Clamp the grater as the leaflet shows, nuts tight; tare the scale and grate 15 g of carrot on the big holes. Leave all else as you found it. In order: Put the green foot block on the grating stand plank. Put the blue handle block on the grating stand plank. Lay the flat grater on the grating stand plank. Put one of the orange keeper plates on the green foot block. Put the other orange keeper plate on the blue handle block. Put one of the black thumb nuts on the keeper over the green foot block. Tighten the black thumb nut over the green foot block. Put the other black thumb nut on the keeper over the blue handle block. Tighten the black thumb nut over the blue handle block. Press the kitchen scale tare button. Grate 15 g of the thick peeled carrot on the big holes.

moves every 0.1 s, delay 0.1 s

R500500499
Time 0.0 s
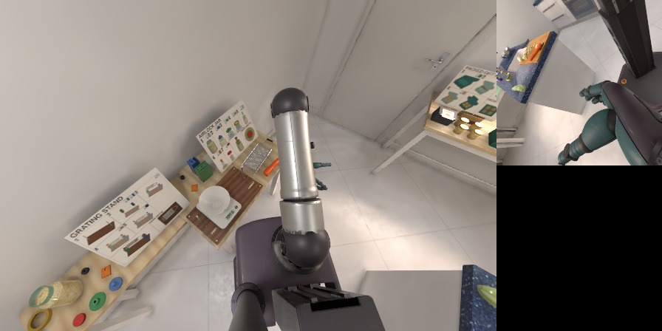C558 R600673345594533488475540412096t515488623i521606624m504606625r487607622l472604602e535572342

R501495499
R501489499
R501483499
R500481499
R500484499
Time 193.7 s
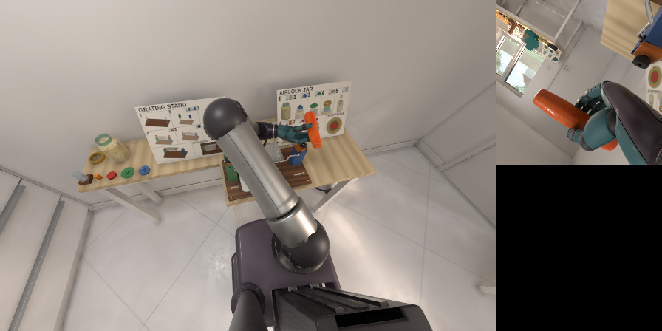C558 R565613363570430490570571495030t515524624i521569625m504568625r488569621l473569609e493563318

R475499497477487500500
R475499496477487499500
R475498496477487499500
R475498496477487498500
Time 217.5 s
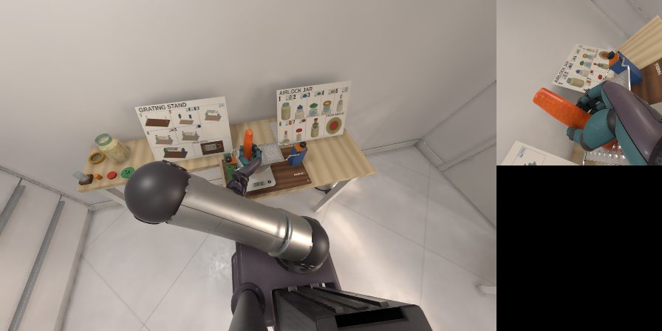C558 R506638361474499597597505526029t516525624i520569625m504569625r488571621l473571609e472560276

hold
hold
hold
Rt501542481l500498500
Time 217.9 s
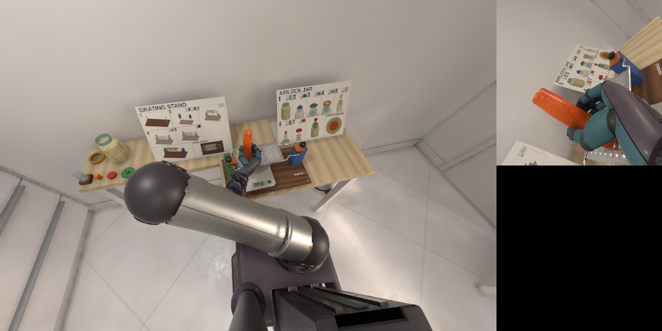C558 R505638361474498597597504526029t516525624i520569625m504569625r488571621l474572609e471560276

hold
hold
R498504499
Rt500542481l499499500
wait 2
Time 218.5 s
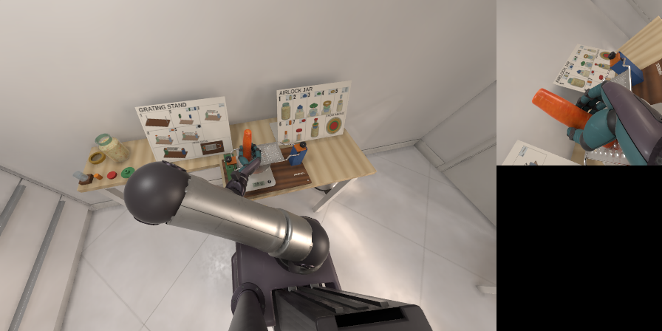C558 R505637361474498597597504526029t516525624i520569625m504569625r488571621l474573609e472560276

R498498500
R503493501
R532492508
R562495515
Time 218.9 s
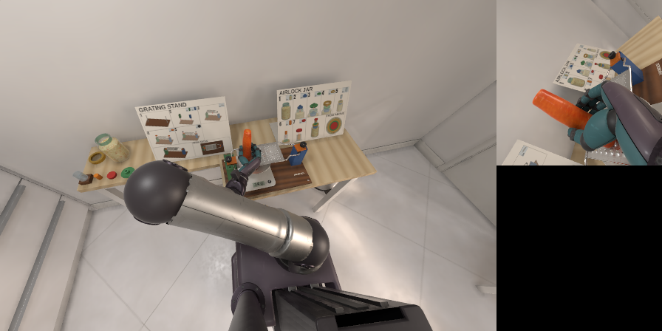C558 R505637361474499596596505526029t514525624i520569625m504569625r487571621l473573609e473559275

R564503513
R537511506
R484511494
R445508485e499492473
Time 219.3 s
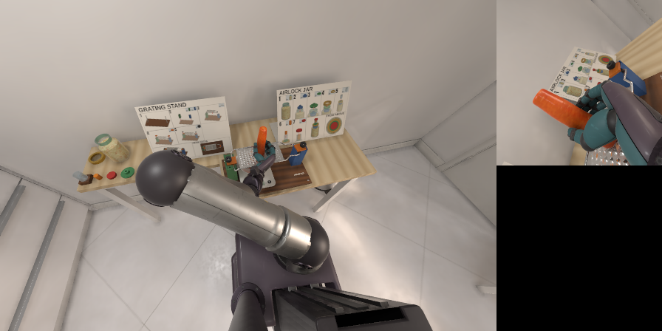C558 R520637364474499596596505526029t515525624i520569625m504569625r487571621l473572609e471563283

R440507484e502488471
R457506489
hold
Rt506542481l499498500
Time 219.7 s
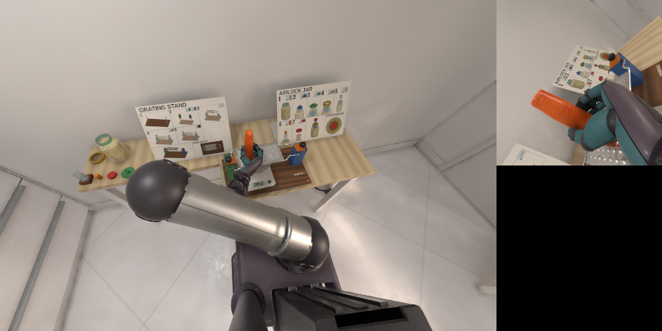C558 R506638361474498597597504526029t514525624i521569625m505570625r488573622l474574609e471561277

hold
hold
hold
hold
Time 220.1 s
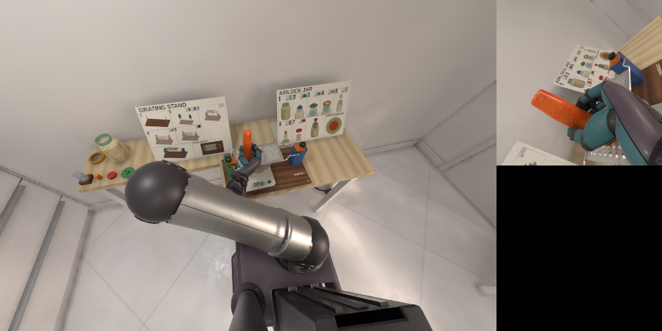C558 R505638361474498597597504526029t515525624i521569625m505570625r488573622l474574609e471561277

R497505499
hold
hold
hold
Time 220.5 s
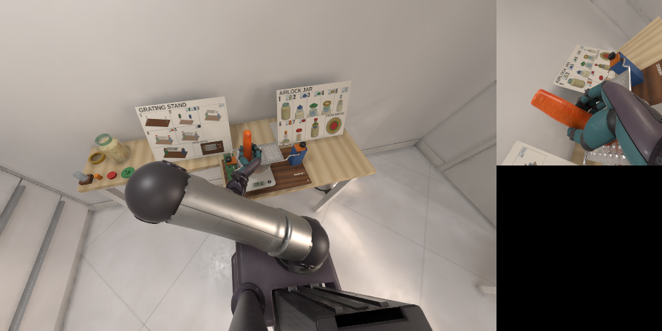C558 R505638361474498597597504526029t515525624i521569625m505570625r488573622l474575609e471561277

hold
hold
hold
Rt503542481l500498500
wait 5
R495494491
R494484483499500503500
R493478478502503508500
R496475478506507514500
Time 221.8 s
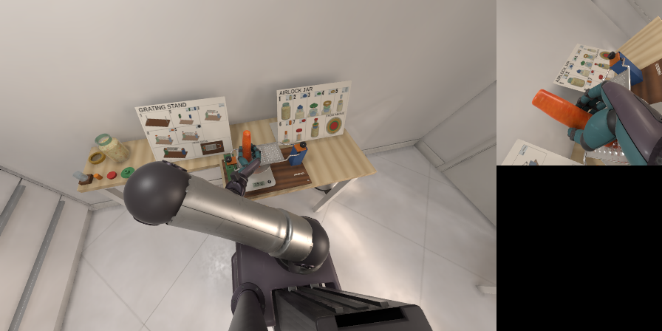C558 R504637359474499597596505526029t515525624i520569625m504570625r487572622l474574609e473558274

R498478480509509518500
R498480483511511521500
R500481484511511521500
R502482484512512522500
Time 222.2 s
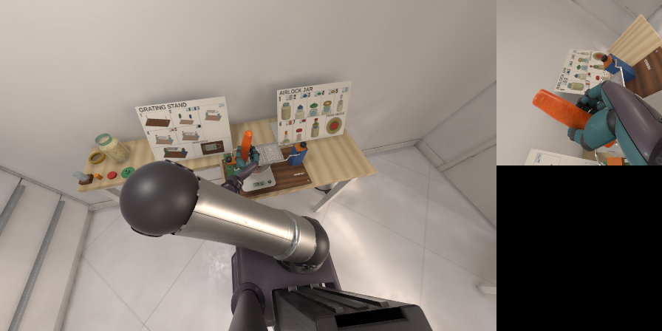C558 R504629352485486598596521518029t515525624i520569625m504570625r487572622l473574609e480550269

R506483485512512521500
R509485486513512521500
R512487488514512520500
R516489490514512520500
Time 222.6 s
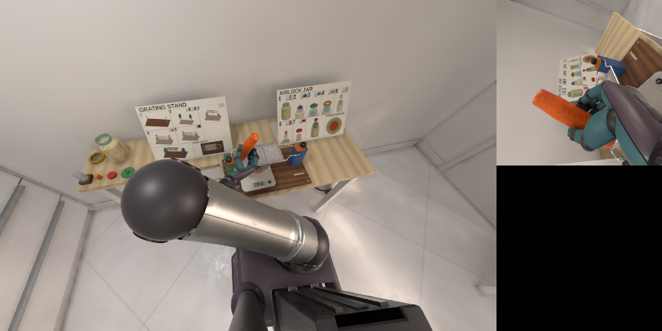C558 R506623348502472596591541510029t515525624i520569625m504570625r487572622l473574609e483546267

R519491492515512519500
R521494494515512519500
R522496496515512519500
R522498498515512519500t502542481
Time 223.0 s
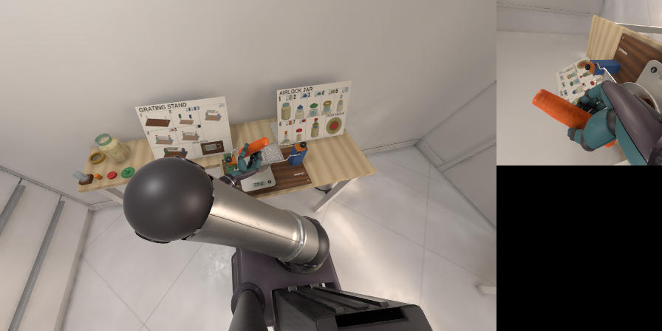C558 R512620345521460589582557507029t515525624i520569625m504570625r487572622l473574609e484545268

R523500500516512518500
R524502501516513517500
R524503503517513517500
R523504503517513516500
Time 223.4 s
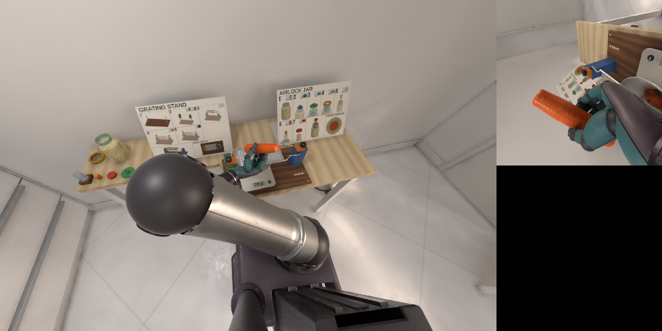C558 R518620345538453580572569507029t514525624i520569625m504570625r487572622l473574609e484546270

R523504504518512516500
R523504505518512516500
R523505505518512516500
R524505506518513515500
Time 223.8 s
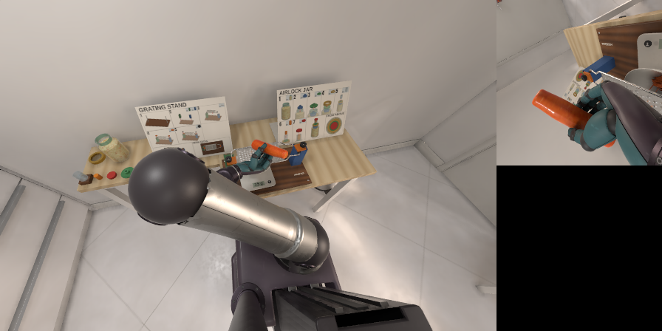C558 R527621345558447562559580513029t514525624i520569625m504570625r487572622l473574609e482549274

R524505506519513514500
R524505506519513513500
R523505506519513513500
R524505506519513513500
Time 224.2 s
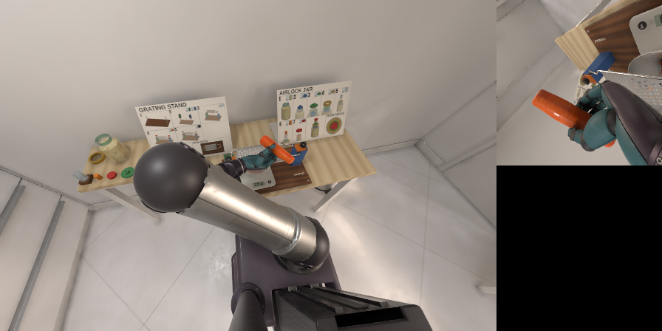C558 R533623347572447545550584521029t514525624i520569625m504570625r487572622l473574609e480550278

R524504506520513513500
R524504506520513512500
R524504507521514511500
R524504506521514510500
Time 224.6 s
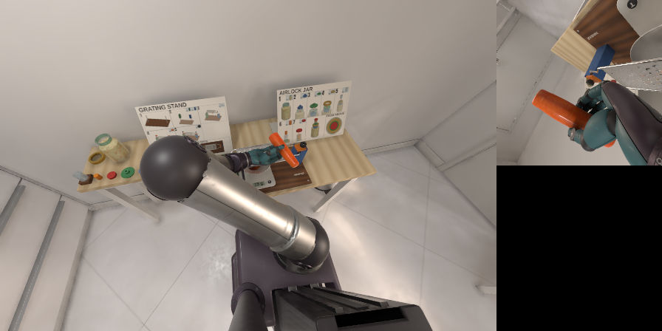C558 R541624348584450523542585532029t514525624i520569625m504570625r487572622l473574609e480552282

R525505507521514510500
R525504506521514509500e498509517
R525504506521514509500e499509517
R525503506521514509500
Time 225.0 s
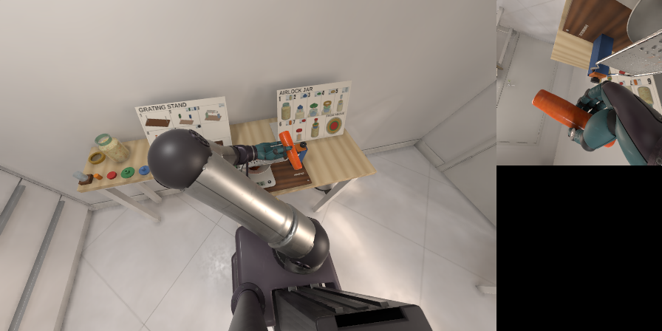C558 R548626349590457499539581544029t514525624i520569625m504570625r487572622l473574609e480554288

R525504506521514508500
R526503506521515507500
R526504506521515506500
R526503506521515506500
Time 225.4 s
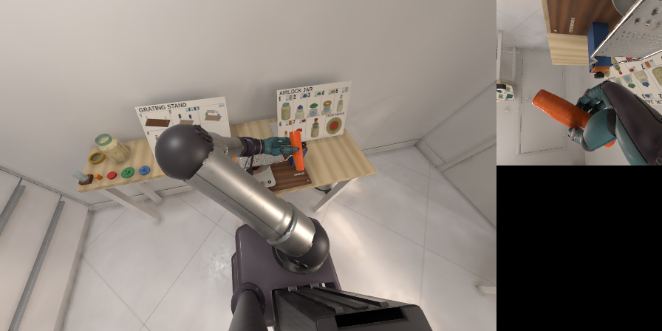C558 R556628350592468476540573555029t514525624i520569625m504570625r487572622l473574609e480557294

R527503506522515505500
R527503506522515505500
R527503506522515505500
R527503506521515505500
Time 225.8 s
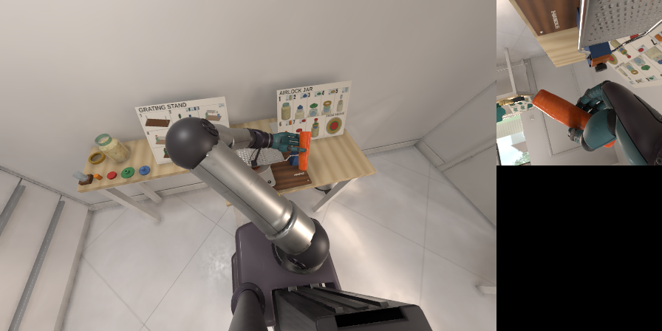C558 R563630351587481456546562564029t514525624i520569625m504570625r487572622l473574609e482559300

R527503505521516504500t501542481m501486495
R527503505521516503500
R527503505521516502500
R526502504520516501500
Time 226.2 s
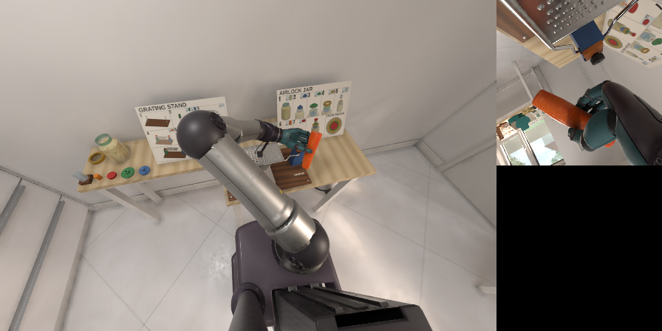C558 R571632353579497439555549568029t514525624i520569625m505570625r487572622l473574609e485560307

R520501503515512501500
hold
hold
R502500499
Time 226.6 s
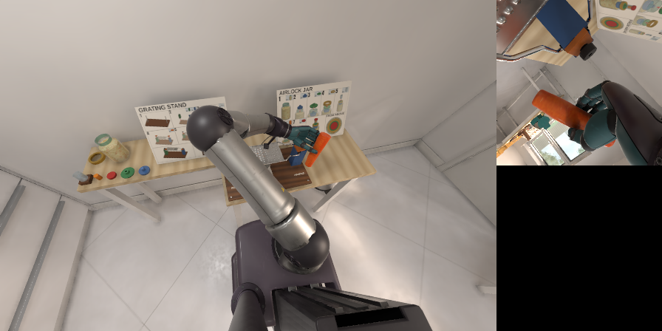C558 R577633354569509429564538567029t514525624i520569625m505570625r487572622l473574609e487562312

hold
hold
hold
R509500500506505500500
R517501502513510501500
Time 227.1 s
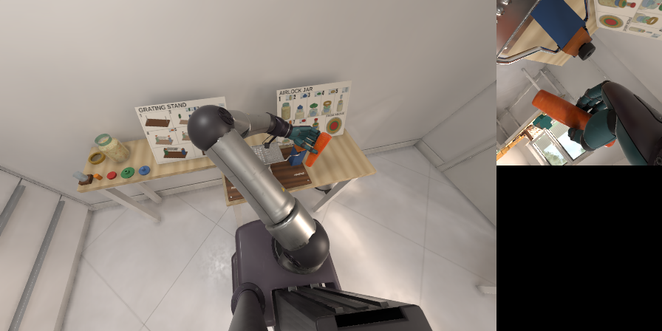C558 R577633354569510428564537567029t514525624i520569625m505570625r487572622l473574609e487562312

R524502503518515500500
R527503504520517500500
R527503504520517499500
R528503504520518499500
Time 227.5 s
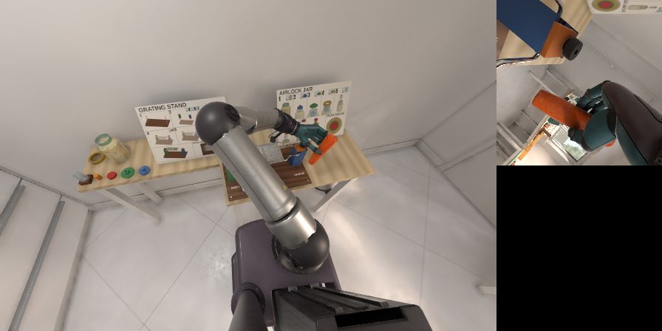C558 R584635355556525421575524561029t514525624i520569625m505570625r487572622l474574609e492564318

R528503503520518499500
R528502503520518498500
R528502503520518498500
R528503503520518498500
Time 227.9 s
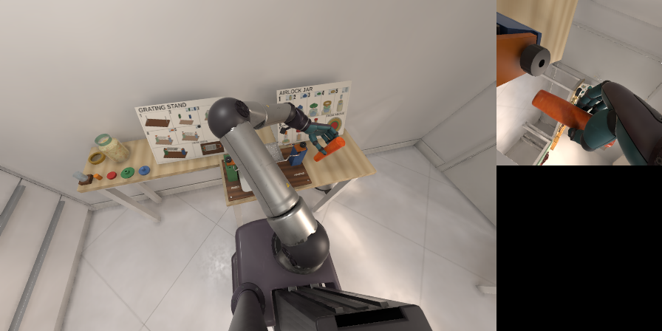C558 R590636356543540419585513551029t514525624i520569625m505570625r487572622l474574609e496565323

R527504502519518497500
R527505502519519496500
R527505502518519496500
R526506502518519496500
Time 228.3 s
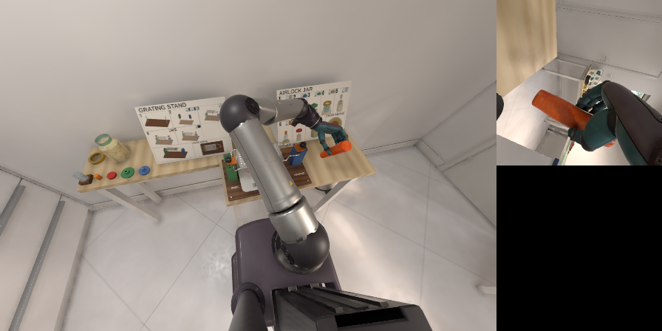C558 R598638357529555421594501535029t514525624i520569625m505570625r487572622l474574609e502567328

R526507502518519496500
R525508501518520495500
R525510501518520495500
R524511500517520495500
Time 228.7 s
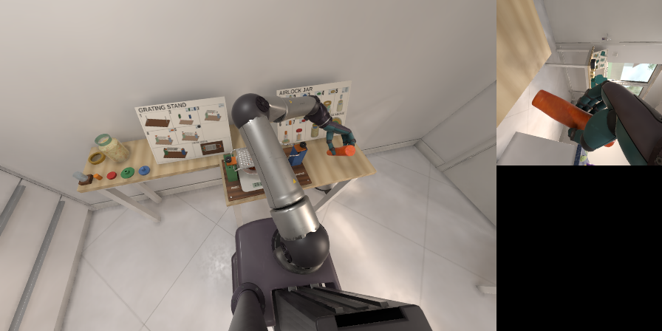C558 R605641358516568429599492514029t514525624i520569625m505570625r487572622l473574609e508570334

R523512500517520494500
R521513500516520494500
R520515500516521494500
R519515500516521494500
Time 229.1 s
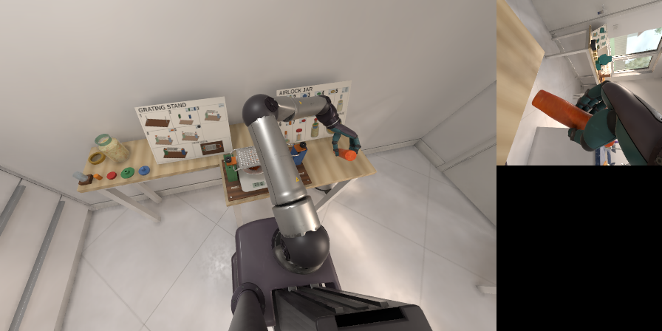C558 R612646359505581441598485487029t514525624i520569625m505570625r487572622l473574609e516575340

R518517499516521494500
R516517499516521493500
R515519499515521493500
R513520499514522493500
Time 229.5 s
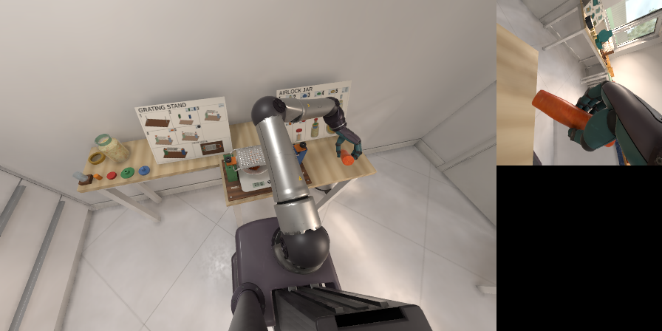C558 R616652359499588453592483466029t514525624i520569625m505570625r487572622l473574609e521578342

R512521499514522493500
R510521498513522493500
R509522498513522493500
R507522498513522493500
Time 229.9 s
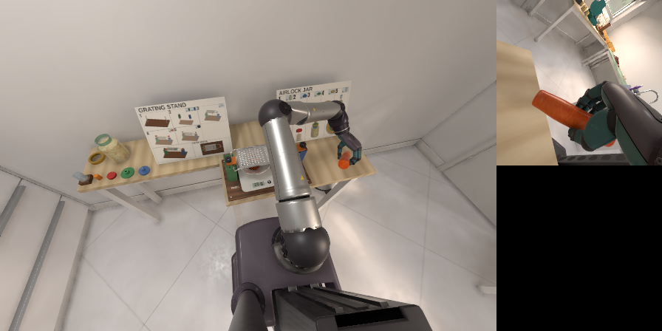C558 R620659360497595469579483440029t514525624i520569625m505570625r487572622l473574609e527584346

R506523498513522493500
R504523498513523492500
R503523497512523492500
R502523497511523492500
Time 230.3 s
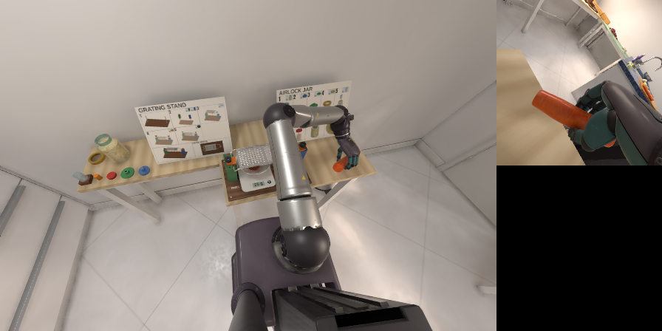C558 R622667360499598483560487421029t514525624i520569625m505570625r487572622l473574609e531588348

R501524497511523493500
R500524498511524493500
R500524497511524493500
R499524498510523493500
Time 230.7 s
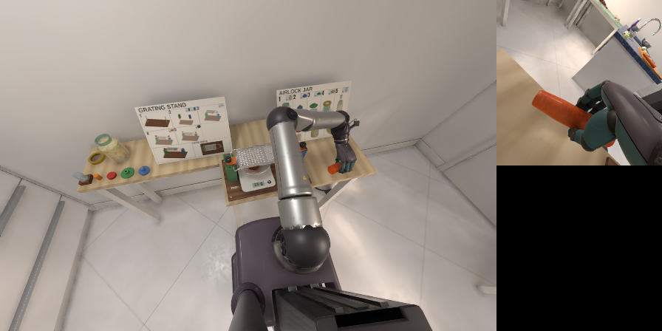C558 R622674360503600493541492409029t514525624i520569625m505570625r487572622l473574609e533592349

R499521497509520493500e505514503
R499517498507516495500e504514503
R499515498505510497500e502511502
R500514499
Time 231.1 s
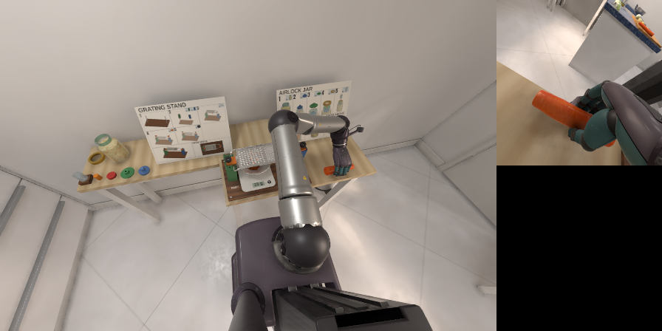C558 R622681360510600501520499402029t513525624i520569625m505570625r487572622l473574609e535597350

R500514499501502499500
R500512499t501533488i500481495m500489497r501496499l499499500
Rt500512497i500494499m500496499r500499500l500499500
Rt500499500i500501500m500501500r500501500l500501500
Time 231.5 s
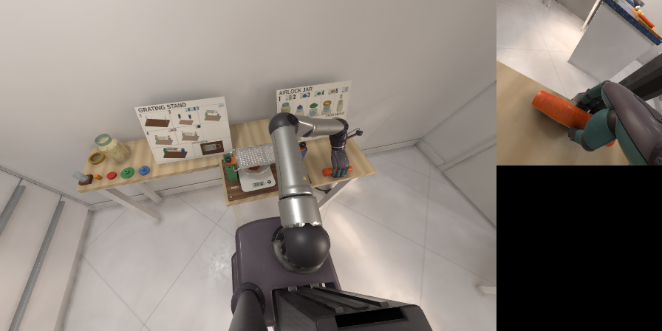C558 R622685360511599501518499402030t514524624i520569626m505570626r488572622l473574609e536599350

Rt500497500i500503500m500503500r500503500l500503500
Rt500496500i500505500m500505500r500505500l500506500
Rt501489499i500512499m500512499r500511500l500511500
Rt501491500i501509500m500508500r500507500l499506500
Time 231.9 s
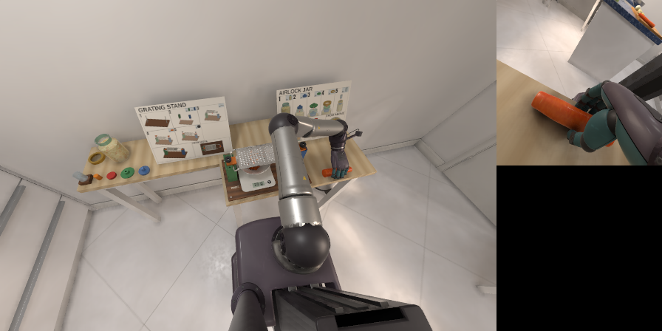C558 R622685360511599501518499402043t514518624i520576625m505577626r487579622l473581610e536599351

Rt501496500i501504500m500503500r500501500l499500500
hold
Rl500499500
Ri500499500
Rt500501500
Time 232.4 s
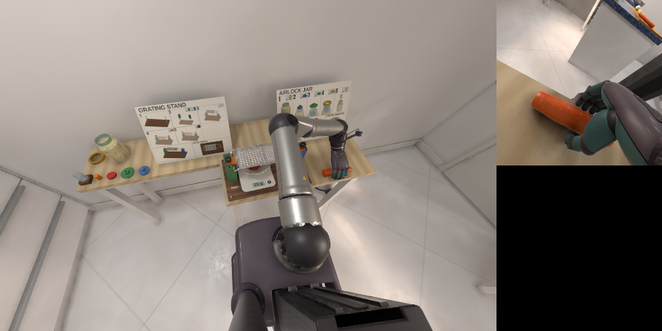C558 R622685360511599501518499402050t515514624i521579625m505580626r487580622l473582610e536599351

hold
hold
hold
hold
R499500500
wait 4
R500487498
R500474496t500494500i500506500m499506500r500506500l500506500
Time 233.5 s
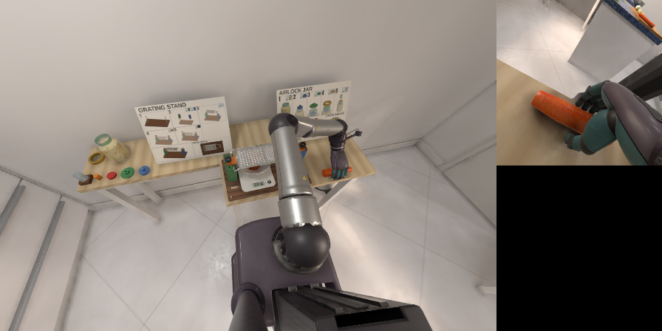C558 R622685360511599501518499402050t515514624i521579625m505580626r487580622l473582610e536599351

R501458489t500490500i500510500m499510500r500510500l500507500
R502449480
R503445470l500504499
R503447464
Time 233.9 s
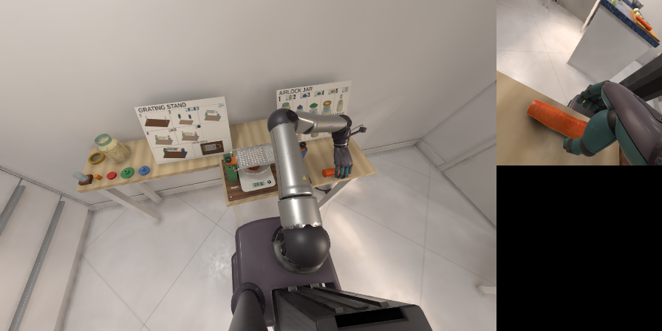C558 R622676358511599502518500402067t515506624i521588626m504588626r487589622l473589609e534593349

R503455464
R502465469
R502477479
hold
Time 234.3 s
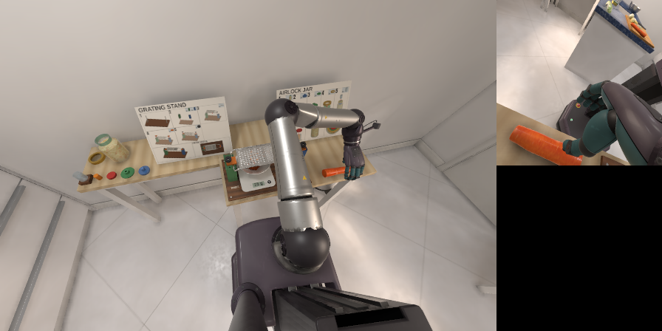C558 R623661348511599502518500402070t515504624i521589625m504590626r487590622l473591608e531582346

hold
hold
hold
hold
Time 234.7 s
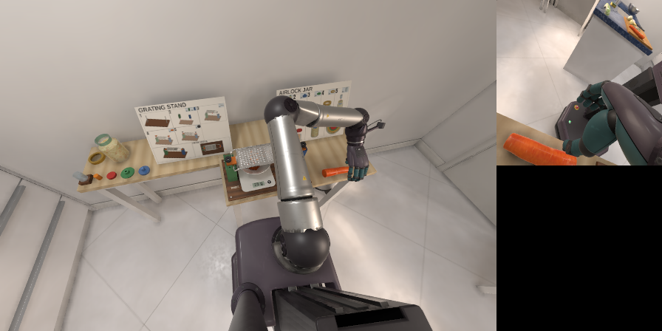C558 R623658345510599502518500402070t515504624i521589625m504590626r487590622l473591608e530579345

hold
hold
hold
hold
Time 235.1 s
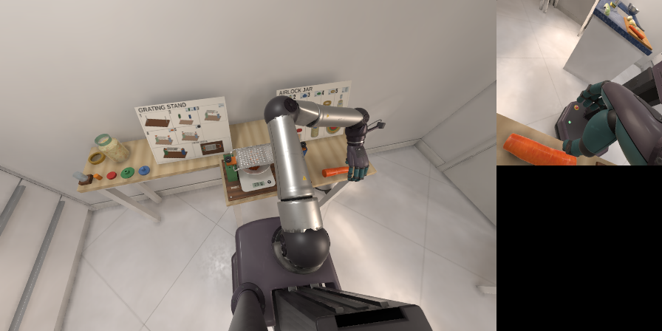C558 R623658345511599501518499402070t515504624i521589625m504590626r487590622l473591608e530580345

hold
hold
hold
hold
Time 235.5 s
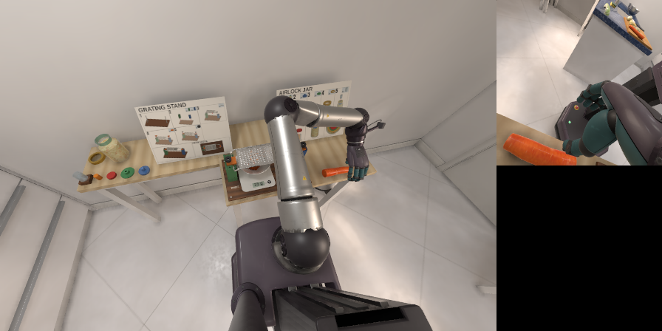C558 R623658345511599501518499402070t515504624i521589625m504590626r487590622l473591608e530580345

done
